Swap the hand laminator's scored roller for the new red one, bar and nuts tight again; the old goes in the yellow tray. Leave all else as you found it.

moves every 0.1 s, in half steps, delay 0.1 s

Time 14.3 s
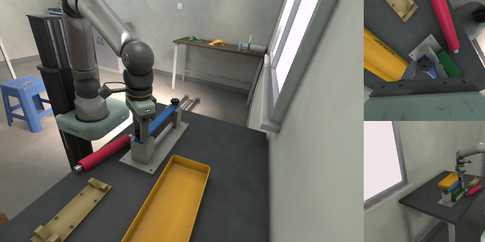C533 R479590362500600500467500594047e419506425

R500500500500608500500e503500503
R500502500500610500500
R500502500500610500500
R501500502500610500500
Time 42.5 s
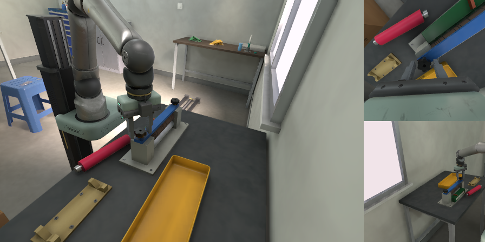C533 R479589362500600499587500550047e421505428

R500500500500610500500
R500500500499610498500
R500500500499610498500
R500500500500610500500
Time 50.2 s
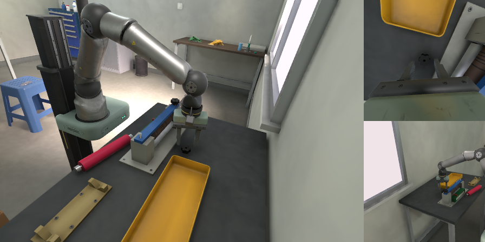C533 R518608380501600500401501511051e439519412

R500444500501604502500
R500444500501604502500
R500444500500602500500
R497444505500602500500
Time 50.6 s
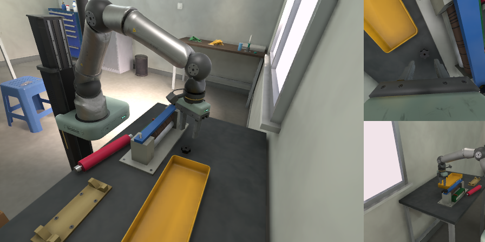C533 R518593380500600500445500584051e440515421

R496448514500604500500
R493452523500604500500
R489460533500602500500
R486470542500604500500
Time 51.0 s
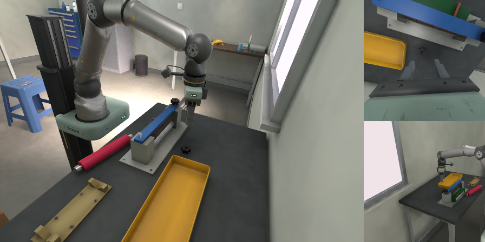C533 R516583385500600500521500598051e438511429

R484482549500604500500
R483492552500604500500
R483498552502602499500
R481500552502602499500
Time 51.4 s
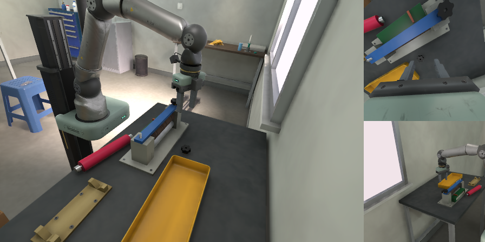C533 R513580395500600500579500562051e435508436

R482502554500604500500
R484504555500604500500
R484504554500604500500
R481502552500604500500
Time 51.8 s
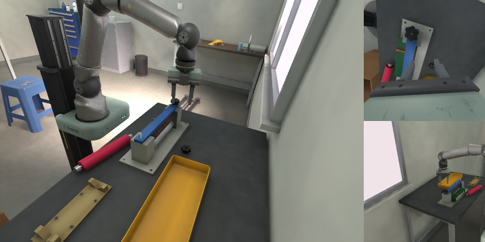C533 R510581407500600499599500487051e430504444

R482502554500602500500
R485502551502604499500
R485502545502604499500
R487500538500594500500
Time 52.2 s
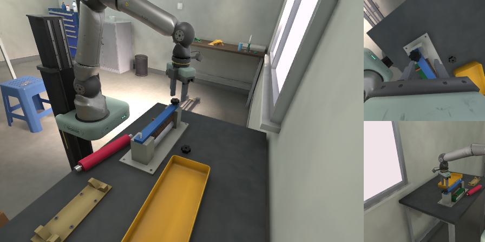C533 R506581419500600500552500415051e423501450

R490502528500576500500
R495502518500552500500
hold
R501500502500504500500
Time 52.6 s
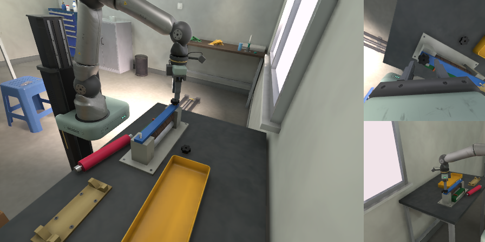C533 R504582424500600500515499401051e421501452

hold
hold
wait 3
R498520501
R498538501
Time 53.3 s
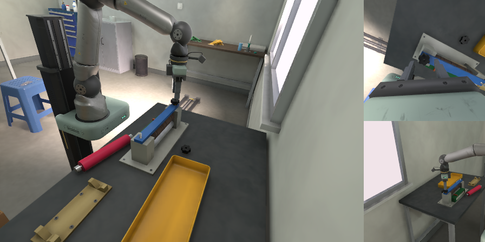C533 R504582424500600500515499401051e421501452

R500542500
R500534500500502500500
R500518500
hold
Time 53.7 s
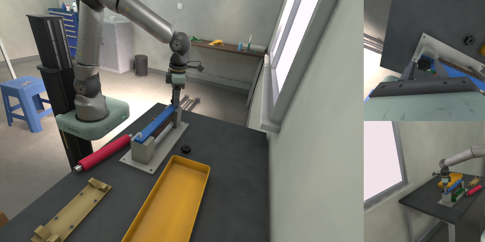C533 R504590424500600500514500401051e423501451

R500500500
R500500500500500500460
R500500500500500500460
R500500500500500500460
R500500500500500500490
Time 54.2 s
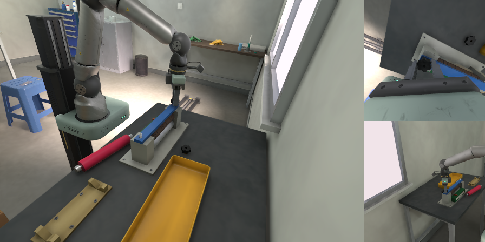C533 R504590424500600500514500401035e423501451

R500500500500490500490
R500500500500476500490
R500500500500452500500
R500500500500420500500
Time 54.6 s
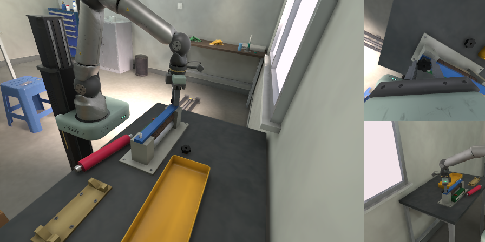C533 R504590424500600500523500403035e423501451

R500500500500400500500
R500500500500394500500
R500500500500392500500
R499500498500394500500
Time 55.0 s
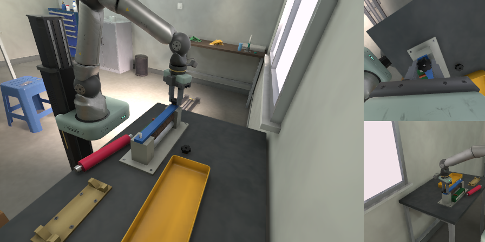C533 R504590424500600500586500449035e423501450

R499500498500394500500
R500500500500392500500
R500500500498394501500
R500500500498394501500
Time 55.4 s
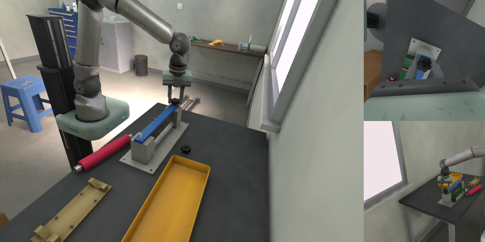C533 R504590424500600500596500527035e422501449

R500500500500392500500
R500500500500392500500
R500500500498394501500
R500500500498394501500
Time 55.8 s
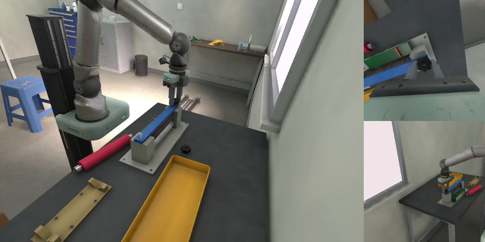C533 R504590424500600500555500584035e422501449

R500500500498392501500
R502500499498392501500
R500500500498394501500
R500500500498394501500
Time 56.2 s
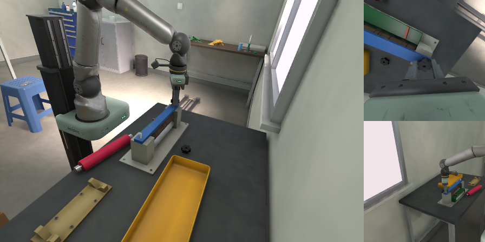C533 R504590424500600500467500594035e422501447

R500500500498392501500
R500500500500392500500
R500500500500394500500
R500500500500394500500
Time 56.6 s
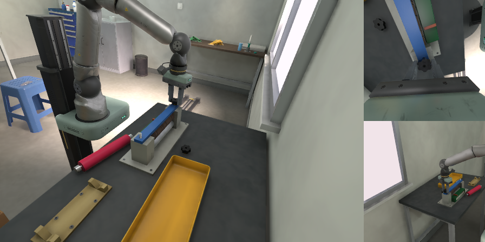C533 R504590424500600500408500540035e422501446

R500500500500394500500
R500500500500394500500
R500500500500400500500
R500500500500414500500
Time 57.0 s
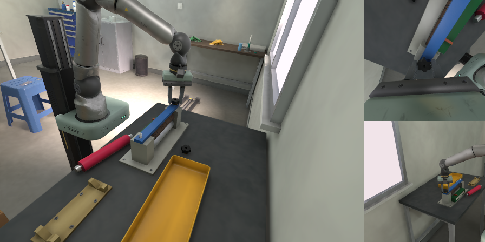C533 R504590424500600500404500471035e422501446

R500500500500440500500
R500500500500472500500
hold
hold
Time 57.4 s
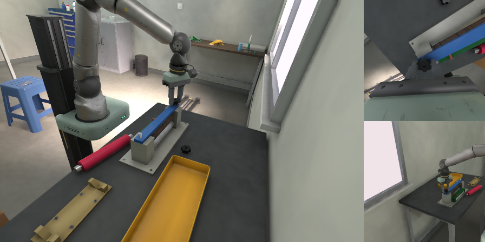C533 R504590424500600500427500432035e422502445

R500500500500502500512
hold
hold
hold
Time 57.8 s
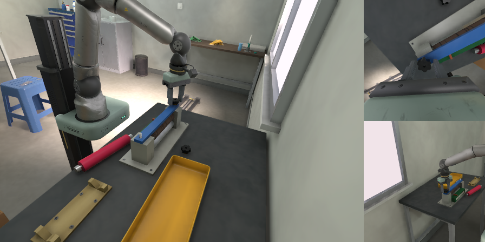C533 R504590424500600500427500432047e422502445

R500500500500506500500
R500500500500534500500
R500500500500566500500
R500500500500590500500
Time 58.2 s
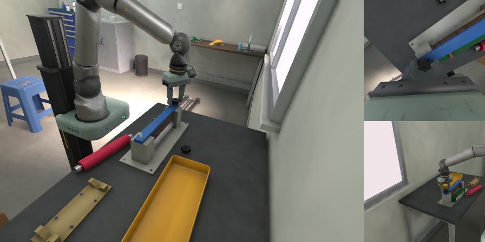C533 R504590424500600500420500441047e422502445

R500500500500604500500
R500500500500610500500
R500500500500610500500
R500500500500610500500
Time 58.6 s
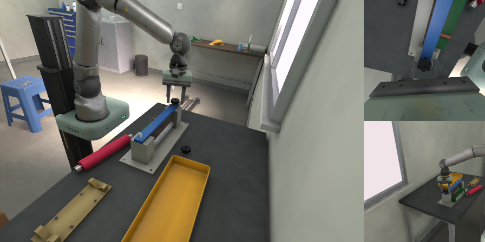C533 R504590424500600500401500512047e422501446

R500500500500608500500
R500500500500608500500
R500500500500610500500
R501500502500610500500
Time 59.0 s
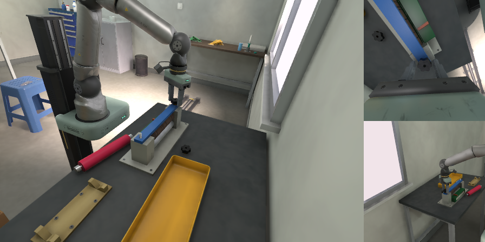C533 R504590424500600500451500587047e422501447

R500500500500610500500
R500500500500608500500
R500500500500608500500
R500500500500610500500
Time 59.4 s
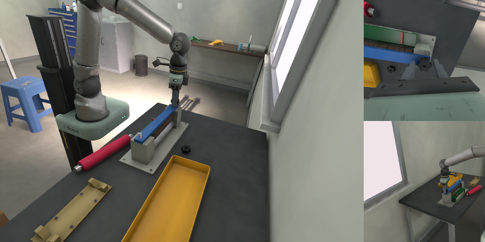C533 R504590424500600500532500595047e422501448

R500500500500610500500
R500500500500610500500
R500500500500610500500
R500500500500608500500
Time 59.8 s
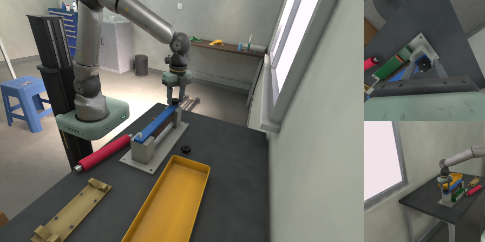C533 R504590424500600500592500539047e423501449

R500500500500608500500
R500500500500610500500
R500500500500610500500
R500500500499608498500
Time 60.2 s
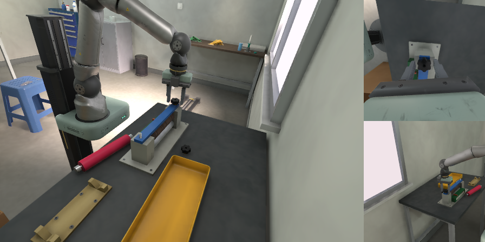C533 R504590424500600500595500468047e423501450

R500500500499606498500
R500500500500598500500
R500500500500582500500
R500500500500548500500
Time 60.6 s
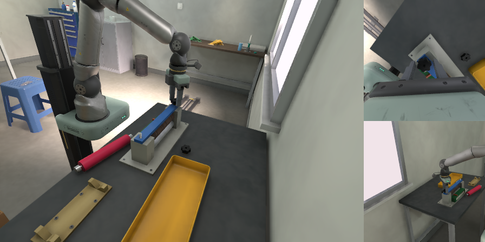C533 R504590424500600500543500410047e423501451

hold
R500500500500502500500
R500500500500500500460
R500500500500500500460
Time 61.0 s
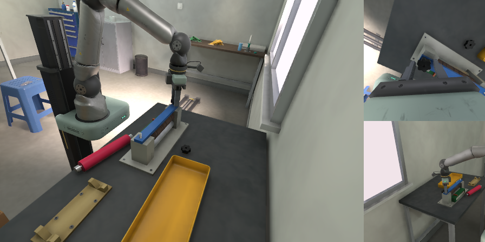C533 R504590424500600500522500403047e423501451

R500500500500500500464
hold
R500500500500494500500
R500500500500460500500
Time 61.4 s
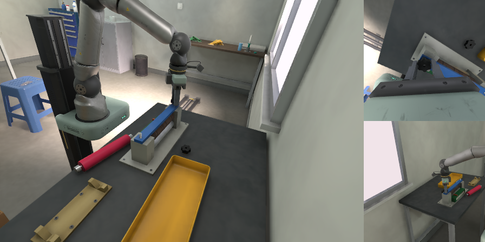C533 R504590424500600500523500403035e423501451

R500500500500424500500
R500500500500406500500
R500500500500396500500
R500500500500392500500
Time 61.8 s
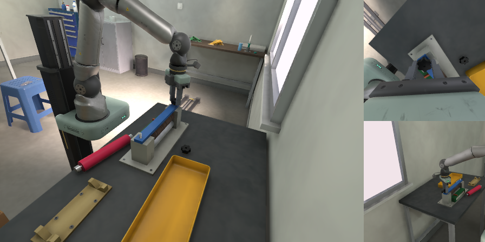C533 R504590424500600500573500431035e423501451

R500500500500392500500
R500500500500392500500
R500500500500392500500
R500500500500392500500
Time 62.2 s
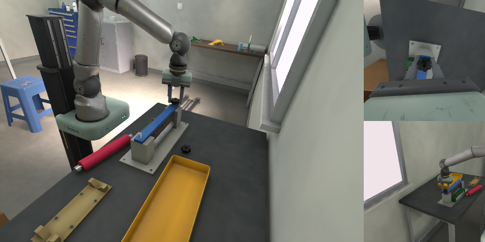C533 R504590424500600500600500507035e423501450

R500500500500392500500
R500500500500392500500
R500500500500392500500
R500500500500392500500
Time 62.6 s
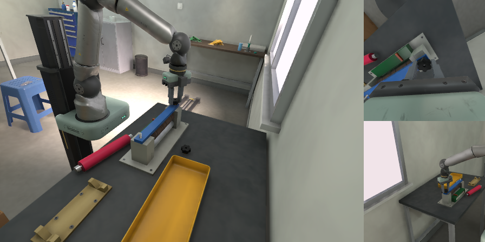C533 R504590424500600500570500571035e422501449

R500500500500392500500
R500500500500392500500
R500500500500392500500
R500500500500392500500
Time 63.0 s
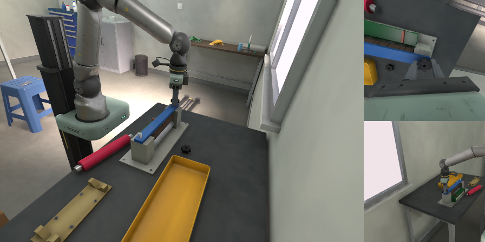C533 R504590424500600500485500599035e422501448

R500500500500392500500
R500500500500392500500
R500500500500392500500
R500500500500392500500
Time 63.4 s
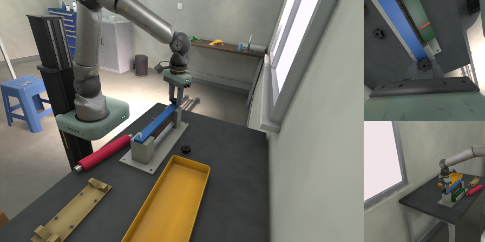C533 R504590424500600500417500556035e422501447

R500500500500392500500
R500500500500392500500
R500500500500392500500
R500500500500398500500
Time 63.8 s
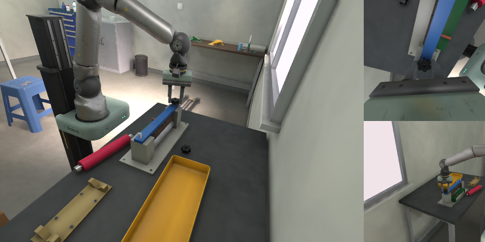C533 R504590424500600500403500478035e422501446

R500500500500412500500
R500500500500448500500
R500500500500482500500
hold
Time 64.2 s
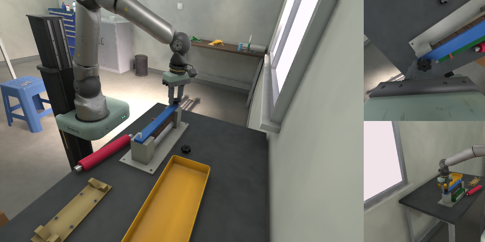C533 R504590424500600500426500433035e422501445

hold
R500500500500500500512
hold
hold
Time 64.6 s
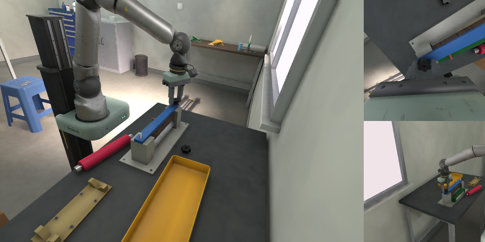C533 R504590424500600500427500431047e422501445

hold
R500500500500506500500
R500500500500536500500
R500500500500568500500
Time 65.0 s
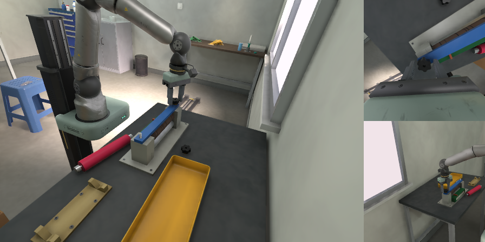C533 R504590424500600500423500436047e422501445

R500500500500590500500
R500500500500604500500
R500500500500608500500
R500500500500610500500
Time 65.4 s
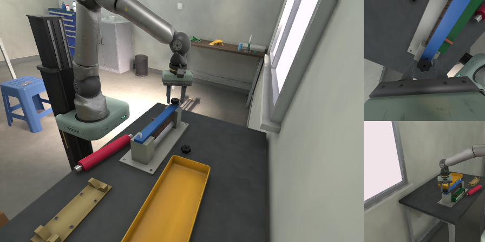C533 R504590424500600500400500501047e422501446

R500500500500610500500
R500500500500610500500
R500500500500610500500
R500500500500608500500
